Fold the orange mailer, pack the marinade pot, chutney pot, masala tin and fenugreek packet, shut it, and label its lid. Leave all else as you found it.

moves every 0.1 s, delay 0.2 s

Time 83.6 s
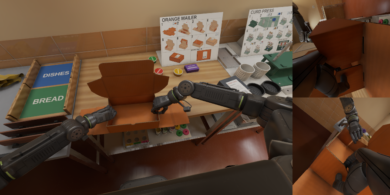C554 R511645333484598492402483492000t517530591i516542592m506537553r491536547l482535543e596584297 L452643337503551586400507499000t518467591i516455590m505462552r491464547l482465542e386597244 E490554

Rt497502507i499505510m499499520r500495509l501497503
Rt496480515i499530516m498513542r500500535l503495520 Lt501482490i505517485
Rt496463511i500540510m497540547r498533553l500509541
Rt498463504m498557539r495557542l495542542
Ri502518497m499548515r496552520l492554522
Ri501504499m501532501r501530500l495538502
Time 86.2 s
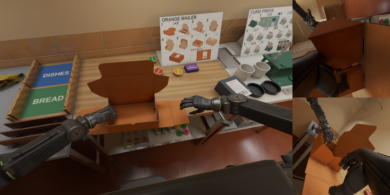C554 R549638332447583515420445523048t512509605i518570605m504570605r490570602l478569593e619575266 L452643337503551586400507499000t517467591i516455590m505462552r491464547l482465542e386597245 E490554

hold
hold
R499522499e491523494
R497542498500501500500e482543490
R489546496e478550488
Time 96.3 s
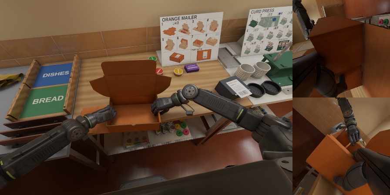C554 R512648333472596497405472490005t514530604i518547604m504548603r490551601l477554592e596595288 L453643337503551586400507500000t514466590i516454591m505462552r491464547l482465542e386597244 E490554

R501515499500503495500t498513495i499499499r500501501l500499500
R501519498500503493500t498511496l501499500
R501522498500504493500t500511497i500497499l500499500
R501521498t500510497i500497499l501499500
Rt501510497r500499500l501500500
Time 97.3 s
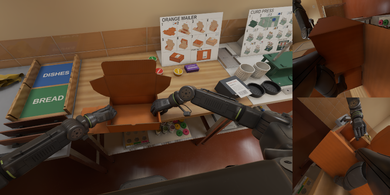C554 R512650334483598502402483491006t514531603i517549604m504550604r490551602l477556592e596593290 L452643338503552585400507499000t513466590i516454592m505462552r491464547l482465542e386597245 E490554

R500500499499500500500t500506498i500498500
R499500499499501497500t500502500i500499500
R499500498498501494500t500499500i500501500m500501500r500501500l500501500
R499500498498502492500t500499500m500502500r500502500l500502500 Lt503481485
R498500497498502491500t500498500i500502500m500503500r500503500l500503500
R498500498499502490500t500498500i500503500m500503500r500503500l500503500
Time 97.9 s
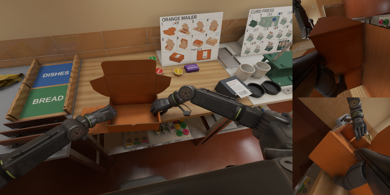C554 R512650334486599501401486492008t514530604i518551605m504551604r490551602l477556592e595593291 L452643338503552586400507499000t513466590i516454592m505462552r491464547l482465542e386597245 E490554

R498500497499501490500t500497500i500503500m500503500r500503500
R499499499500501492500i500501500
Rt500496500i500502500m500502500r500503500
Rt500496501m500502501
Rt499501501i500499501m500498501r500497500l500497500
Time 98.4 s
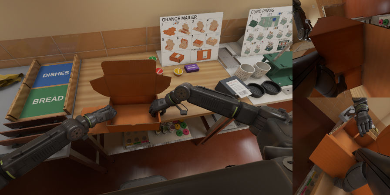C554 R512650333498600499400498494015t513526604i518554605m504555604r490555602l477559592e594592293 L452643338503552586400507499000t513466590i516454592m505462552r491464547l482465542e386597244 E490554

Rt499503501m500496501l500495500
Rt499505500i500496500m500495500r500496500l500495500
Rt500505500i500494500m500495500r500496500l500495500
Rt500505500m500495500r500496500l500495500
Rt500505500i500495500m500495500r500496500l500495500
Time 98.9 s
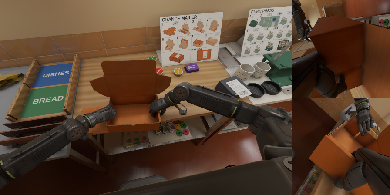C554 R512650333499600500400499494011t512528605i518552605m504552605r490553602l477554592e593592294 L452643337503552586400507499000t513466590i516454592m505462552r491464547l482465542e386597244 E490554

Rt501507498i500496499m500498499r500494500l500493500
Rt502520491i499490496m500496497r500494500l500495500
Rt504531483i499484492m500492495r500496498
Rt505533481i499483492r501494497l501497499
Rt505533481m500492496
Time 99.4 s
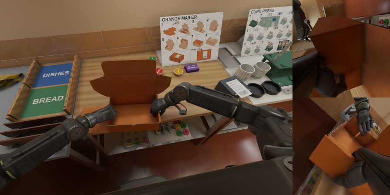C554 R512650333499600500400499494004t513531604i518547605m504548605r489548603l476547592e593592294 L452643338503552586400507499000t513466590i516454592m505462552r491464547l482465542e386597245 E490554

Ri498483492r501495498
hold
hold
hold
hold
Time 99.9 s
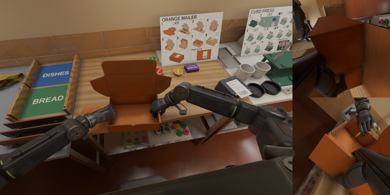C554 R512650333499600500400499494003t514531604i522547605m503547604r490547602l477547592e593592294 L452643338503552586400507499000t513466590i516454592m505462552r491464547l482465542e386597244 E490554

hold
R501499499
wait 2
R501503500499500505500t502530484m501494497r500496498 Lt504481485
R502507500499500510500t501525488i495486494m501495499r500497499l501498499
R503511500499501514500t500522490i495488495m500496499
R503514499499501515500t499516494i496491496m500498499r500498499l500499500
R503514500499501512500t500506498i500497499m500499499r500499500l500499500
Rt501500500i503500500m500501500r500501500l500499500
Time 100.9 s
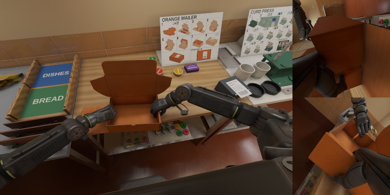C554 R512651333490599499401490494004t514530604i519547605m504547605r490547602l478548592e595593291 L452643338503551586400507499000t513466590i516454592m505462552r491464547l482465542e386597245 E490554

Rt501500500i503502500m500502500r500502500l500501500
Rt500501499i502503500m500503500r500503500l500502500
Rt500502499i501504500m500503500r500503500l499504500
Rt500500499i500505500m500504500r500504500l500505500
Rt499501499i498504500l500506500
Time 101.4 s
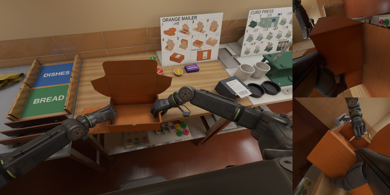C554 R512652334483599500402483494012t514524605i522548605m504549604r490549602l478549592e596594291 L453643338503551586400508499000t513466590i516454592m505462552r491464547l482465542e387597246 E490554

Ri497503500
Rt498502500i498501501m500501501r500501500
Rt498501500i497499501m499499501r500498500l500497500
Ri498496500m500496501r500496500l500495500
Rt499501500i498494500m500495500l500495500
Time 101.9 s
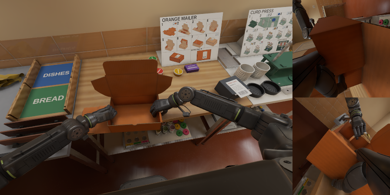C554 R512652334483598501402483494017t514523605i520553605m504553605r490553602l477555592e596594290 L453643338503551586400508499000t513466590i516454592m505462552r491464547l482465542e386597246 E490554

Ri499494500m500494500r500496500l501495500
Ri500494500m500494500r500496500l501494500
Ri500494500m500495500r500496500l501495500 Lt505481485i503516489
Rt499504499i500498499m500500499r500493500l501495500
Rt499508498i500497498m500500499l501498500
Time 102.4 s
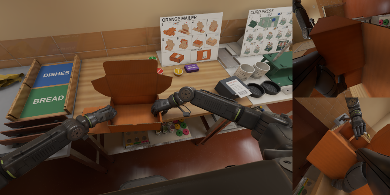C554 R512652334483598500402483494009t514523605i518545606m504545606r490547602l476546592e596594290 L453643338503551586400508499000t513466590i516454592m505462552r491464547l482465542e386597246 E490554

Rt500513497i500496498m500499499l501498499
Rt500514496l502498499
Ri499496498m500499499
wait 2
R504503498498500497500t501521493i500492497m500497499r500496498 L508501501502503500500
R507497498498500493500t503532485i499486493m500494497r501495497 L514501502503505501500
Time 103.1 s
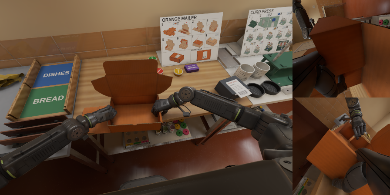C554 R512652334483598500402483494006t514524604i517542604m504544604r490543603l476544592e596594290 L453643338503551586400507499000t513466590i516454592m505462552r491464547l482465542e386597246 E490554

R517494501498498493500t503534483i499485492r501494497 L524502501504504501500
R528493505499496494500t503534483i498482491m501492496l502497499 L533502499503501501500
R537493509499494497500m501491496 L541502495502497500500
R543495511499492498500 L545502493502493500500e562560468
R546497512499491498500m501492496 L546502493502491501500e571558467
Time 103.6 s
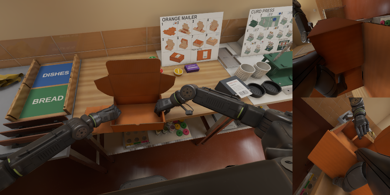C554 R519650334490600499401490491004t514526604i517542605m503543604r489543603l476544592e598591290 L461643338506550586400507503000t514466590i516454592m505462552r491464547l482465542e392603245 E490554

R545499513500492498500l501498499 L544502494502490501500e573549470
R533501510501494493500 L534502496501492501500e557534479
R519504506502497488500 L523502497e538520487
R506506502503499484500 L514501499
R499506501504500482500 L508501499t504485489i503513491
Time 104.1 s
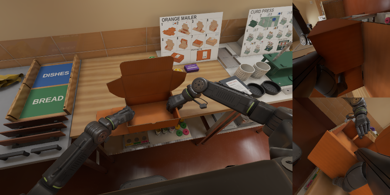C554 R533651339496600499402496481003t514526604i517542605m504542604r489542602l476543592e600587290 L476643336497550587400507493000t514466590i516454592m505462552r491464547l482465542e413620236 E490554

R497504500503500486500 L504499499t501495497i501505497
R498502500 L500498498t500501500i500499500
L497497498t500501500
L494493497500500499500
L491477493494500497500i500499500
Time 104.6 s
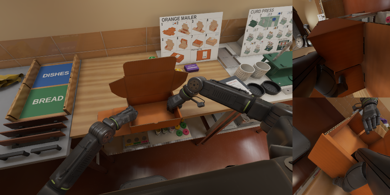C554 R534652339509600501402509480003t514526604i517542605m504543604r489542602l476542591e598587292 L477643336496549587400506492000t514467591i515453592m505462552r491464547l482465542e416621235 E490554

L487460489487499494500t500504500i500496500
L479454484482498491500t500510501i499491499m500501504r500500501l500501501e481491503
L471459480480498488500t499514500i498487499m500502506r500502505l500501504e473487499
L462469477480497486500t499516500i498484499m500501507r500501504l500501503e465482492
L455477476480497484500t498514500i498486500m500500505l501501505e460477486
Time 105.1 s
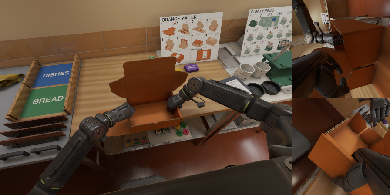C554 R534652339508600501402509480003t514526604i517542605m504543604r489542602l476542591e599587292 L472631332500562578401513489010t514476591i514444592m505463556r492465549l482466544e410619235 E490554

L451482475480496482500m500500504r500502503
L449484475480496482500t500505500m500500502r500502503l501500503
L449485474481495482500
Ri499482490r501496498 L449486475481495482500r500500501l500500501
L449486475481495482500r500499501
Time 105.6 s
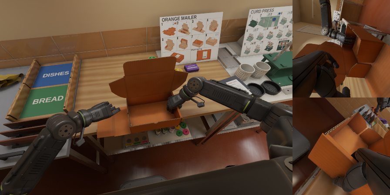C554 R534652339509600501402509480003t514526604i517542605m504543604r489542602l476542591e599587292 L455625322512579560407530479031t513491591i513430592m505464562r492467554l482467549e395608228 E490554

L452486477482495483500
L464489483486497487500r500499501
L478493490
L490497495496499496500
hold
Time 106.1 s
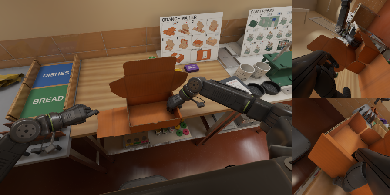C554 R534652339509600502402509480003t514527604i517542605m504543604r489543602l476542591e599587292 L440620314525586544415542467032t513491591i513430592m505464562r492466555l482467550e385597220 E490554

hold
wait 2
Lt500501503i500498504m500500504r500500501
Lt502506509i501492510m499498517r500502510l501502505
Lt500512512i502485512m498480536r499493532l501500522
Lt498515509i505487508m498453537r496467544l497480538
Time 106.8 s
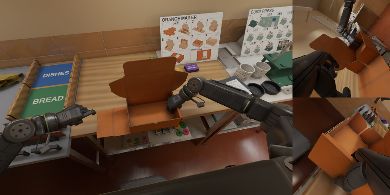C554 R534652339509600502402509480003t514527604i517543605m504543604r489543602l476542591e599587292 L439620314526587543416542466033t513492593i512428595m505464565r492466556l482467550e384596219 E490554

Lt500512504i505492502m499456523r498445533l493450531
Ri498481490m500491495 Lt500507500i503497500m500469506r499459514l493450513
Lt500503499m500486499r501480500l497467496
Lm500493499r500490498l500489495
L500501499t499498501i500503501m500502500r500498498l501503501
